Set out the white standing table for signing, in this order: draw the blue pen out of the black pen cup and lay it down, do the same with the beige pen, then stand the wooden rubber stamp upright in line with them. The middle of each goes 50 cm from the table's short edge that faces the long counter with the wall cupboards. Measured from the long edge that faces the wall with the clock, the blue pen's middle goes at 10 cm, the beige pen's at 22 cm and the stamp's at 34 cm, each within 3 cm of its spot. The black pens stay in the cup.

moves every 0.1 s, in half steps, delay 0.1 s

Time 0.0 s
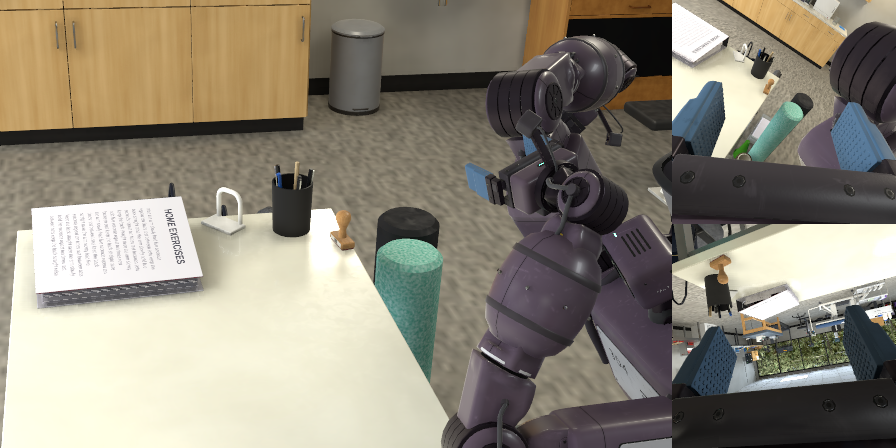C526 R597663665433573487513494401094e576621601 L563631569449507586582472550094e556704500

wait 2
R502500501499500497500
R504502501499502496500
R507506505498504495500e488504511
R511508506494506492500e483504517
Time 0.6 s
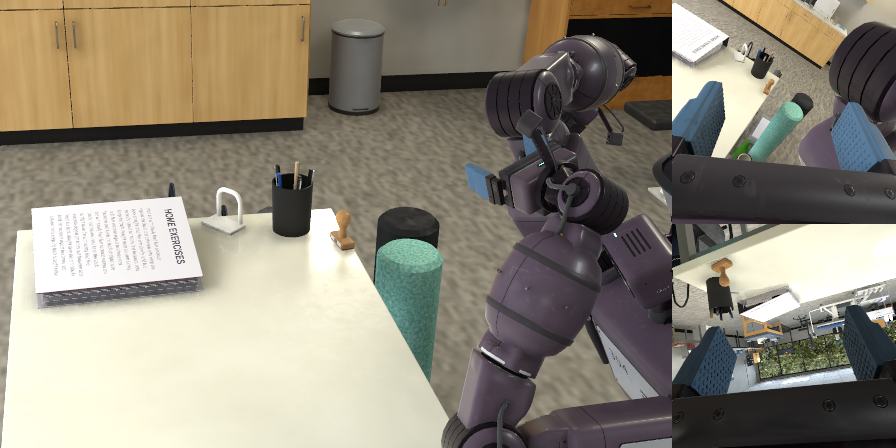C526 R598663665434574487512493401094e575621601 L563631569449507586582472550094e556704500

R513508507494508487500e477508522
R517508506495510485500e475510523
R521508505493512483500e470514530
R523510506490514480500e472514532
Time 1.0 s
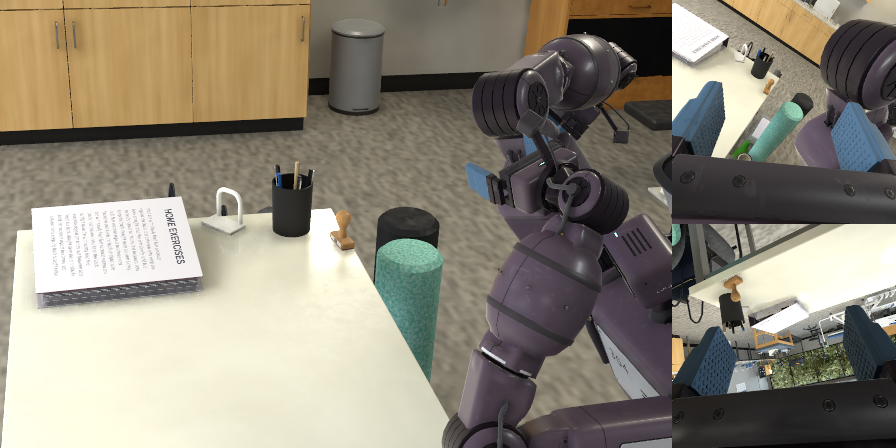C526 R601665666440579488504488401094e571623605 L563631569449507586582472550094e556704500

R525510507489514477500e468516537
R530508504487516476500e464520547
R535506504486518474500e464522549
R536506500487522472500e462528554
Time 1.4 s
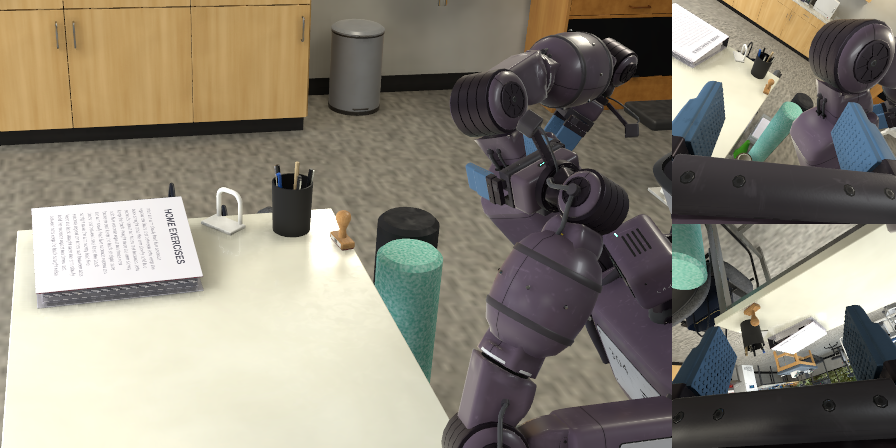C526 R608666667454588486489479403094e563628616 L563631569449507586582472550094e556704500

R537502496485524469500e463530557
R541498493484526469500e462534561
R542494489482528466500e466536565
R541490485480530465500e466540571
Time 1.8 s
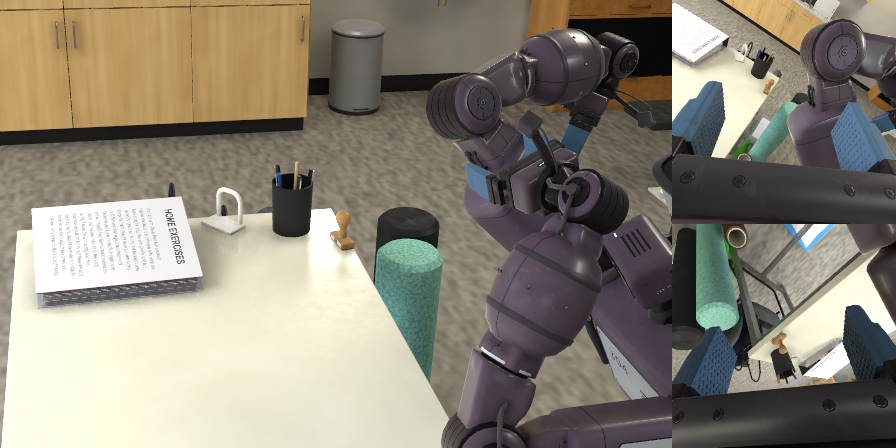C526 R615666666470594484469474409094e557632625 L563631569449507586582472550094e556704500

R539484480479532463500e469544574
R538480475477536462500e473546575
R534474470477538462500e480548580
R528468463477540464500e485550584
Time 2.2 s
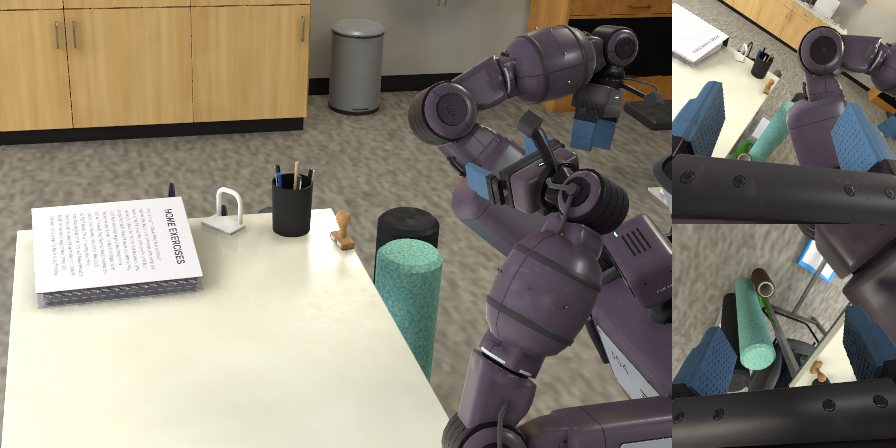C526 R623663661490596474441473424094e550641640 L563631569449507586582472550094e556704500

R519464458477544464500e493552587
R512458455477546464500e498552589
R500454451477548464500e507554589
R490450450476552466500e515550588
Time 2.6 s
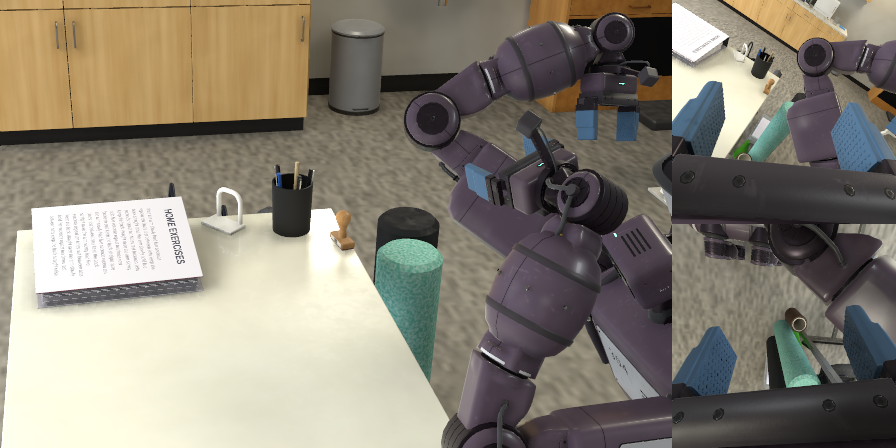C526 R627654652504591459415482451094e549652658 L563631569449507586582472550094e556704500

R478450450475556468500e525550590
R464450451477558469500e533546586
R453450454477558470500e539544582
R441452458478562473500e546540580
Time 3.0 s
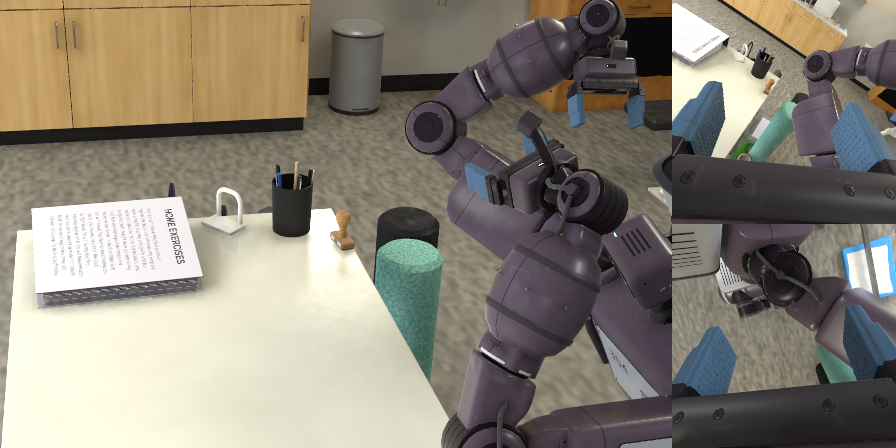C526 R622644642505582443400499491094e553662676 L563631569449507586582472550094e556704500

R425456465482564474500e557534578
R416462472483566475500e563530573
R409466481485566478500e568524566
R400474490488566481500e572520561
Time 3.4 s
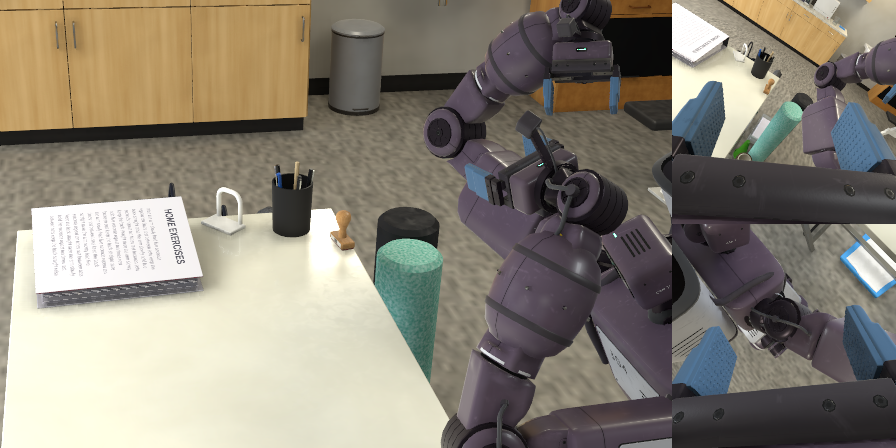C526 R606635635490574434408519535094e564669692 L563631569449507586582472550094e556704500

R390482499492566480500e574514554
R387494509497560480500e573508545
R392504512500552481500e564506535
R400514513504542482500e556498526
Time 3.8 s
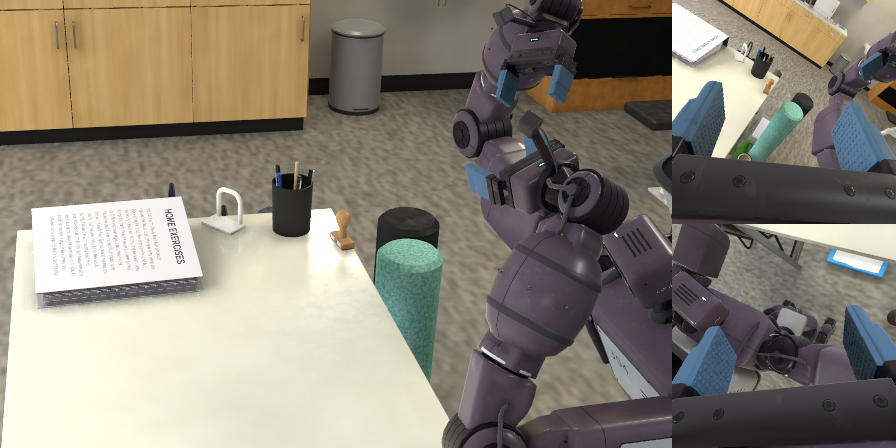C526 R583632635473574439436533569094e579672703 L563631569449507586582472550094e556704500

R410520515506532483500e548494519
R419526514508524484500e538492511
R423532513508520484500e530492506
R428536511508516484500e526490505
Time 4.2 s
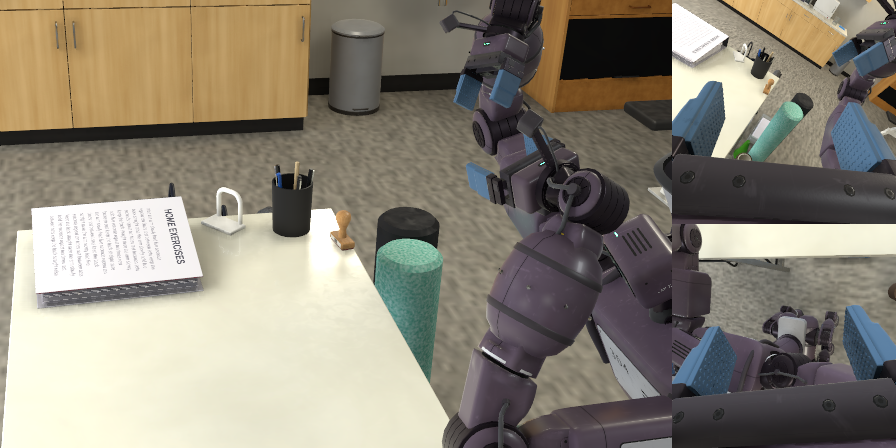C526 R565636638470581449457536583094e589671708 L563631569449507586582472550094e556704500

R436538513510514484500e523488502
R442536513509512486500e519486500
R444538514509510486500e517486500
R448540515508510488500e515486499
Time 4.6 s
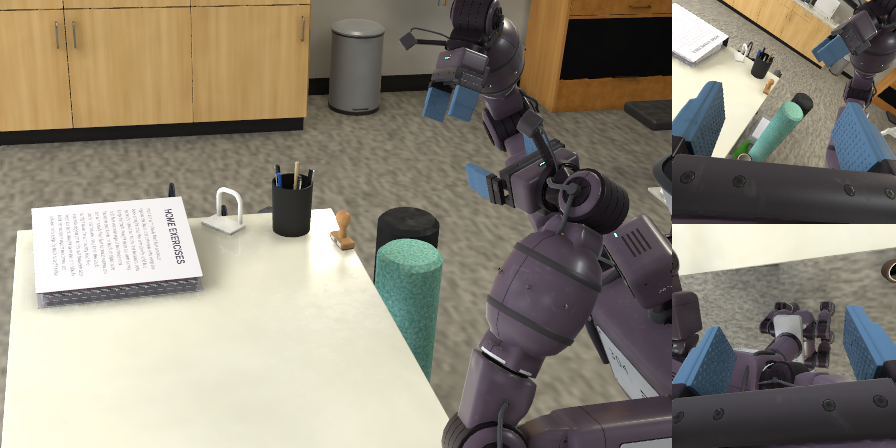C526 R551644640475587457470535589094e594669708 L563631569449507586582472550094e556704500

R453540517508510488500e514486496
R457538519508510488500e512486496
R459538519508508488500e510484495
R464536519510508491500e508484494
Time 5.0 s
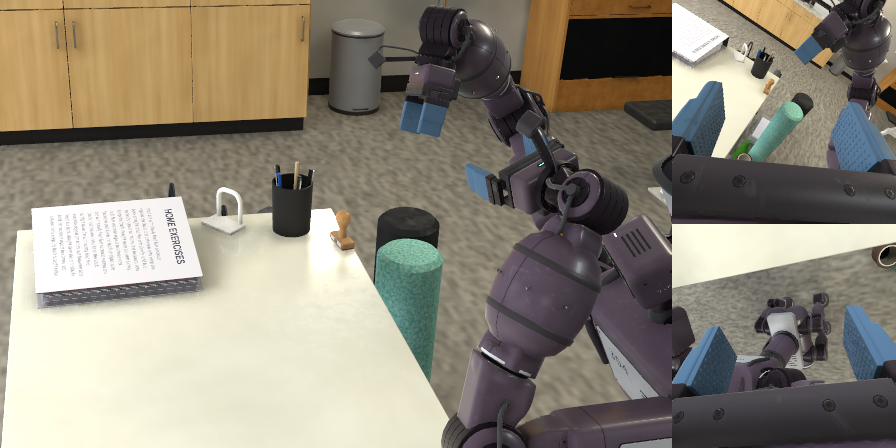C526 R541652644481591464479532593094e597666707 L563631569449507586582472550094e556704500

R470532519509508493500e508486494
R473532516507506492500e506488494
R475530517507506492500e505488493
R479526516506506494500e504488495
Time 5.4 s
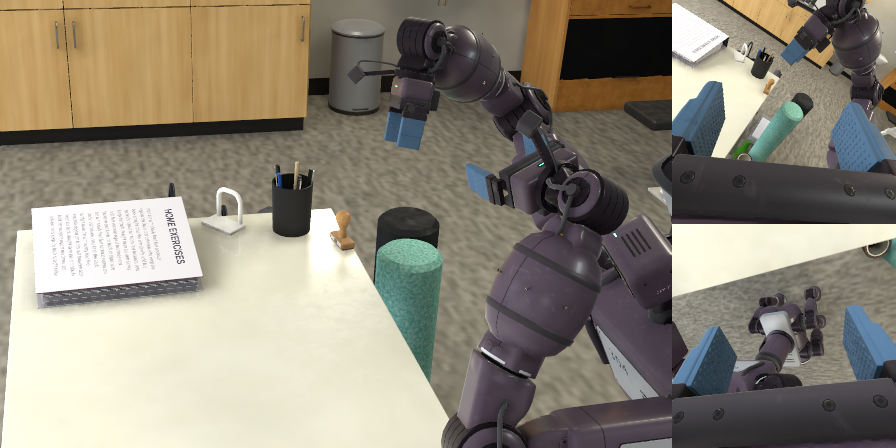C526 R534659648485594471486527595094e598663706 L563631569449507586582472550094e556704500

R483522513506504496500e504488495
R485520512506504496500e502490494
R488518511504504495500e501492496
R488514509503502497500e501494496
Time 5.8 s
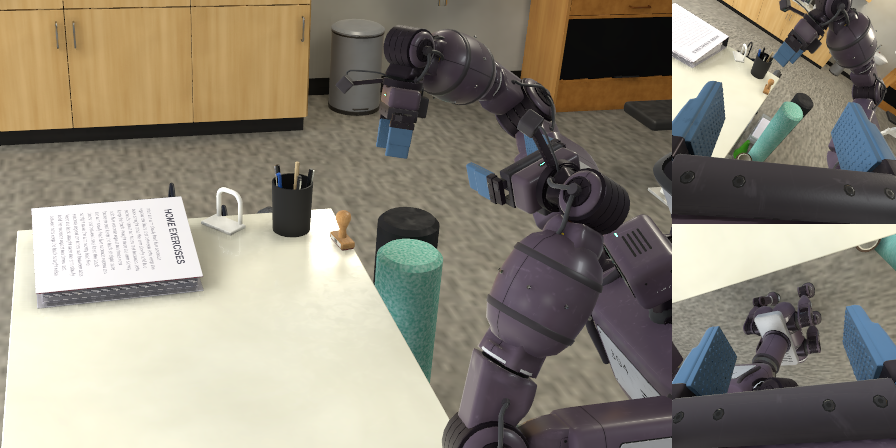C526 R531664650488596475490524597094e599661705 L563631569449507586582472550094e556704500

R495508507503502499500e501496498
R499506504e499498497
R497504501501500498500e501498498
hold
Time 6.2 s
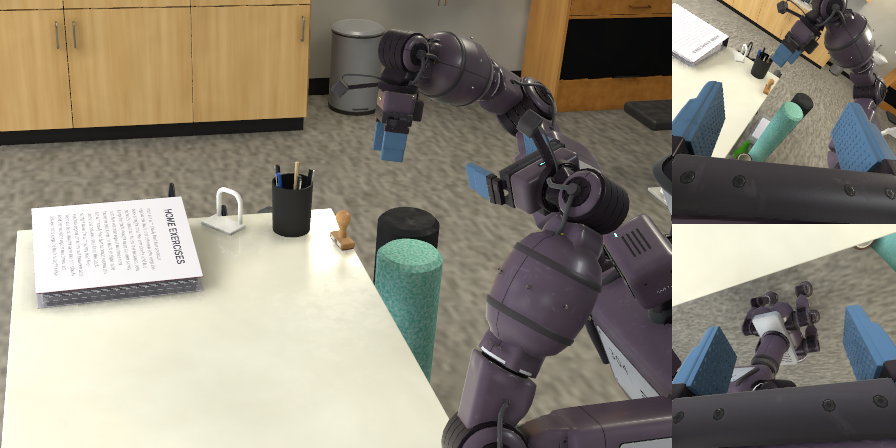C526 R530666652489597477492523597094e599660705 L563631569449507586582472550094e556704500

hold
hold
hold
R487506512504504501460
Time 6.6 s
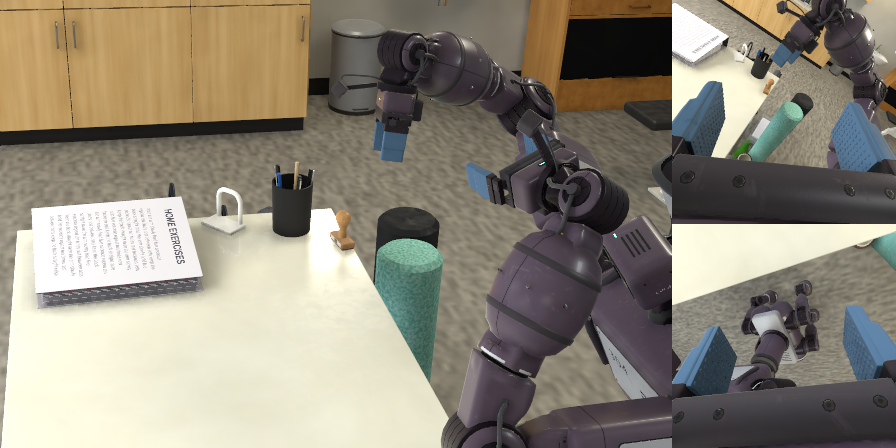C526 R530666652489597477491523597094e599660705 L563631569449507586582472550094e556704500

R473512529507508505460
R455518554512514508460
R442524573517520512500
R433528582519522513460
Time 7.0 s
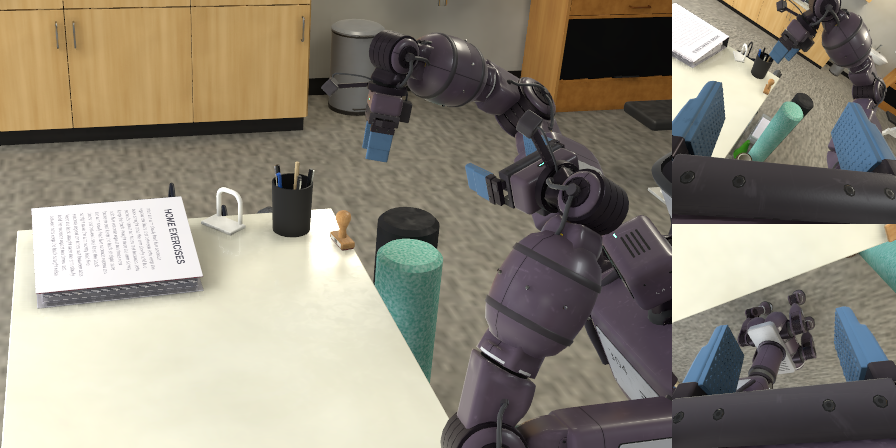C526 R523668660484597484498516599072e599660705 L563631569449507586582472550094e556704500

R429530585521522514460e492498497
R429534585519522513471e489500496
R433534582519522513500
R435538581517520512500
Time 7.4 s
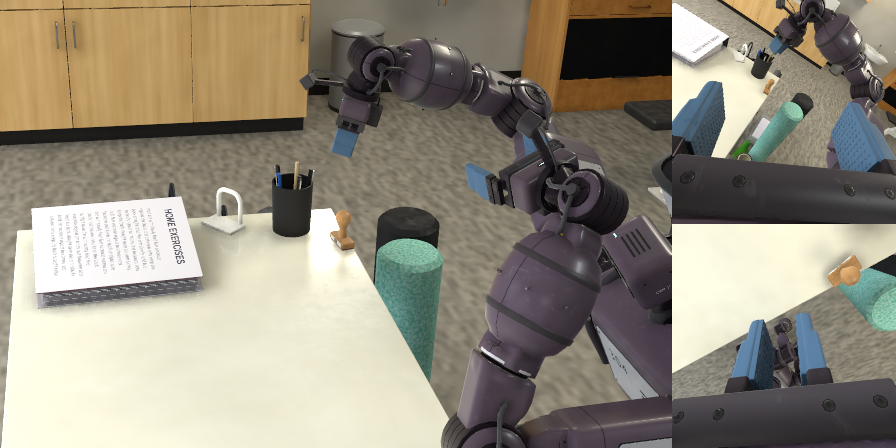C526 R509675677474597500513504599022e597660704 L563631569449507586582472550094e556704500

R437542577518518510500
R439546576516516510500
R443546571514516509500
R450546563512514508500
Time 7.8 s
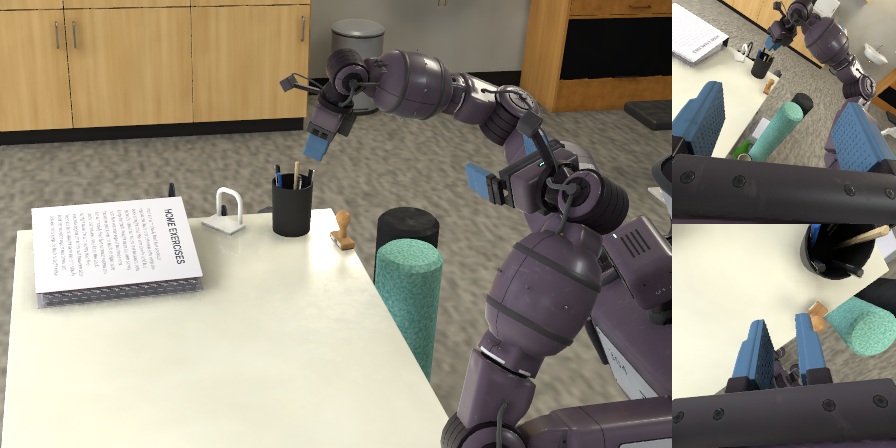C526 R496683693468594514525494597022e592665705 L563631569449507586582472550094e556704500

R455544554510510508500e478524503
R464538547508508507500e487498493
R471532539505506504500e492484487
R481522525503504503500e493486489
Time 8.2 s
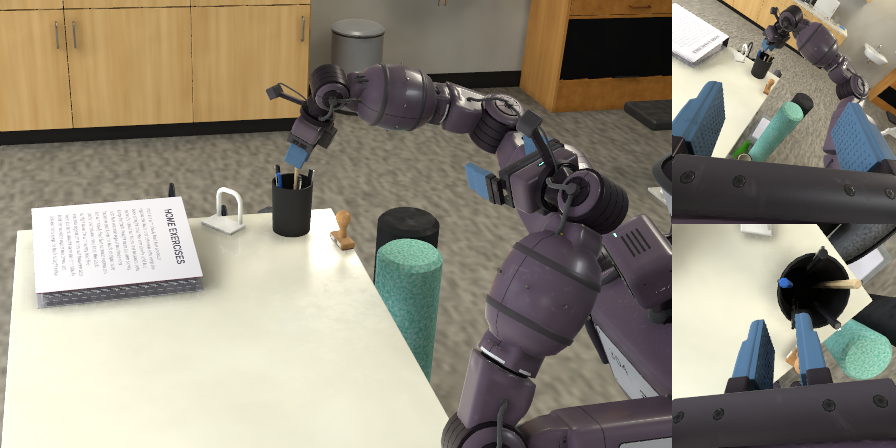C526 R487692704465591522533489594022e587669705 L563631569449507586582472550094e556704500

R488512511e496494494
Re498500499
R500498500
hold
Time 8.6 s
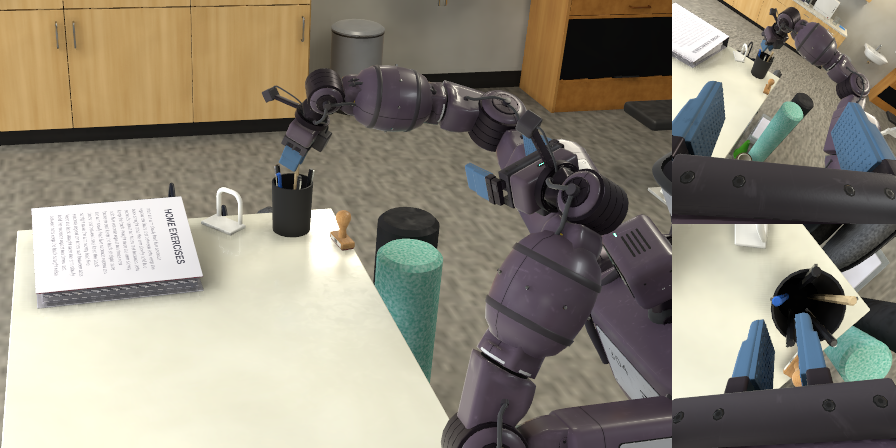C526 R485694706465591523534489594022e586667703 L563631569449507586582472550094e556704500

hold
R493504502
R486506504502500501500
R478510507
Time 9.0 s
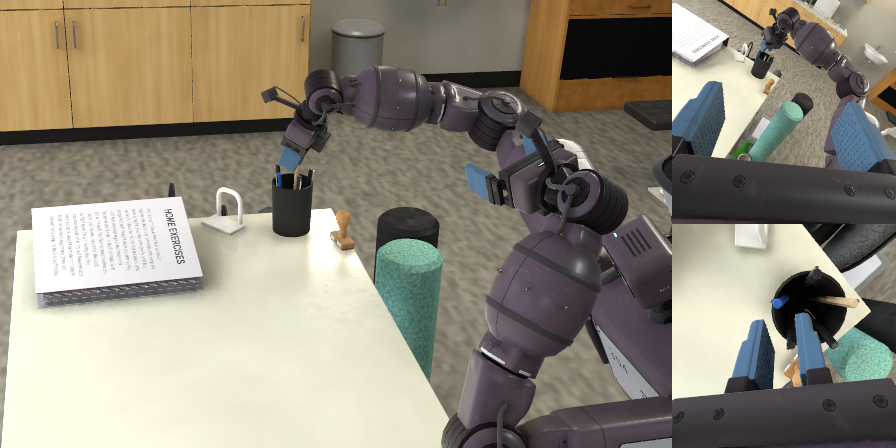C526 R484694706465591523534489594022e586667703 L563631569449507586582472550094e556704500

R471516509
R478528507
R492536506
R501536504
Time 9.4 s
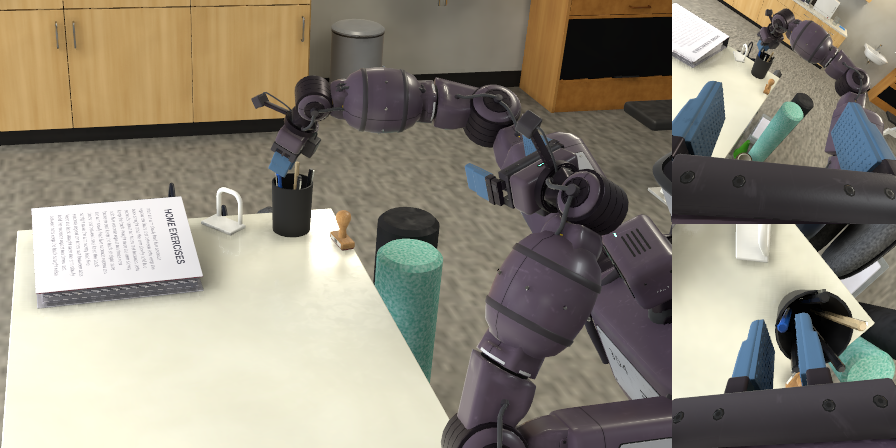C526 R479699707465590524533488593022e582663698 L563631569449507586582472550094e556704500

R501528503
R500516500
hold
hold
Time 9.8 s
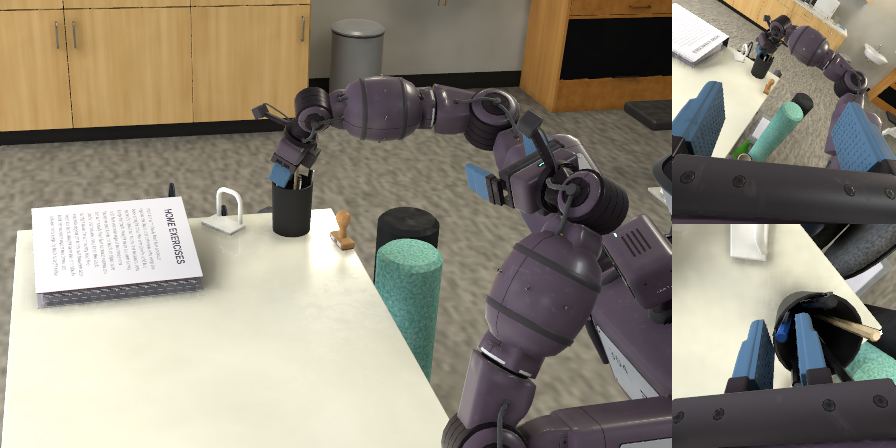C526 R479704708464590524533488594022e583665700 L563631569449507586582472550094e556704500

hold
R500500500500500500478
hold
hold
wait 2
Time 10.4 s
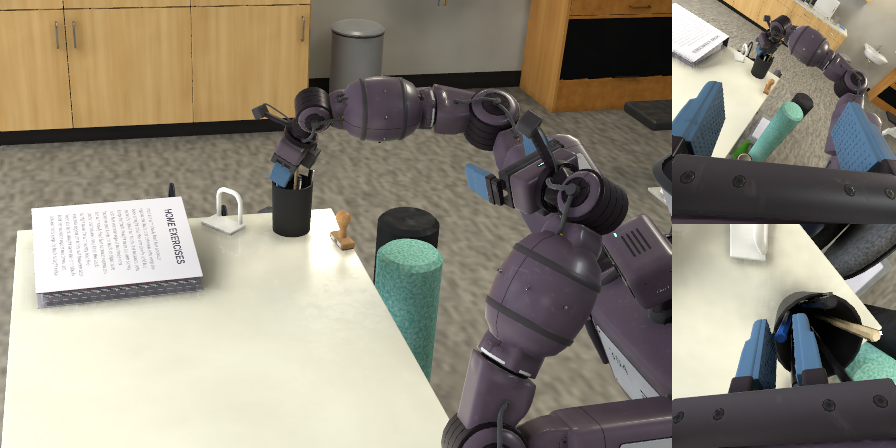C526 R479704708464590524533488594011e583665700 L563631569449507586582472550094e556704500

hold
R500498500
R502486501
R502470501
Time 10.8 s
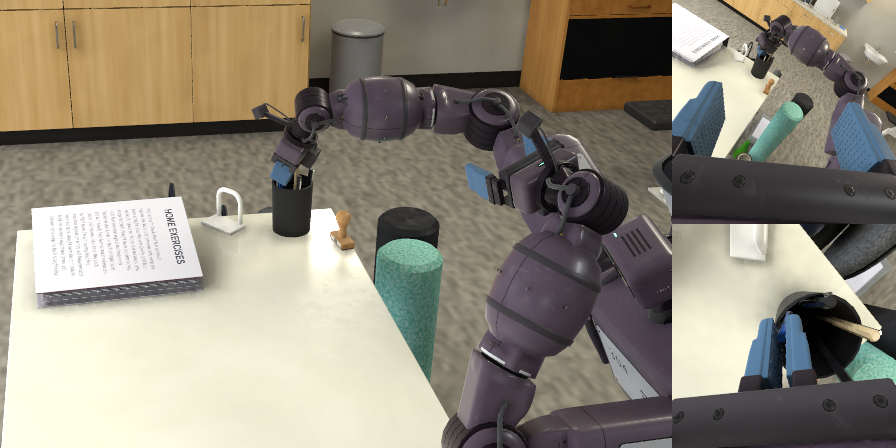C526 R479704708464590524533488594008e583665700 L563631569449507586582472550094e556704500

R501444503
R501420503
R502404501
R502400501500502500500
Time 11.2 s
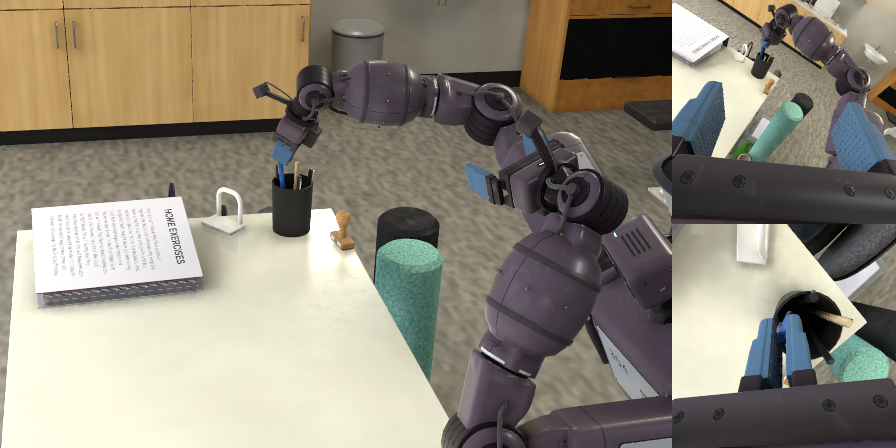C526 R480690708464590524533489594008e583661697 L563631569449507586582472550094e556704500

R501400503
R500406500
R500430500
R500454500
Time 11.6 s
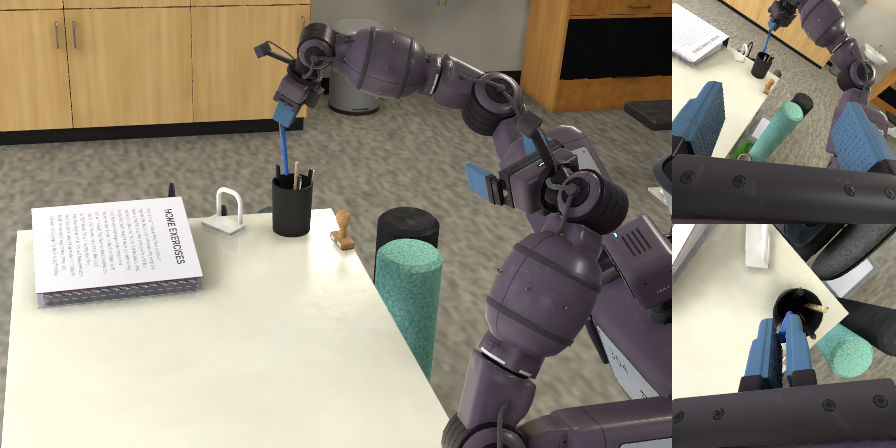C526 R480670708464590524534489593008e580653689 L563631569449507586582472550094e556704500

R499480502
hold
hold
R505500493497502497500
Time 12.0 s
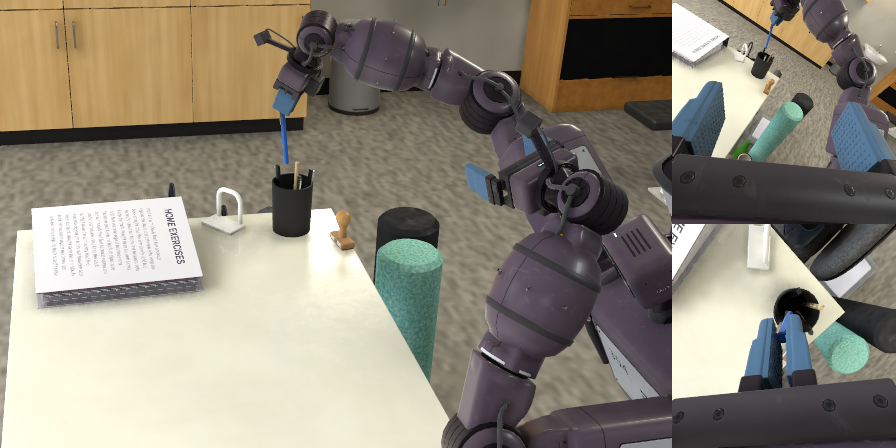C526 R480666708464590524534488593008e578651686 L563631569449507586582472550094e556704500

R508502484492506493500
R513502464485512488500
R520504450477518481500
R525504435470522477500
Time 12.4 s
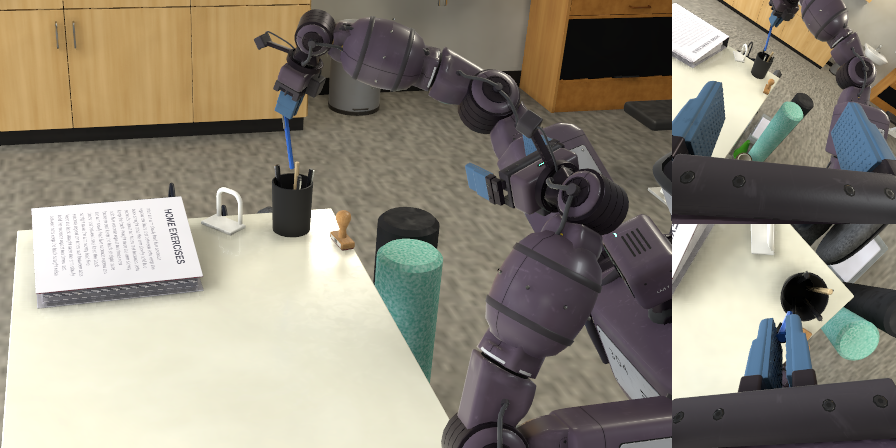C526 R483667702474595517541495591008e577650683 L563631569449507586582472550094e556704500

R529506425467524473500
R531512420465526473500
R531518418465526473500
R531528418465526473500
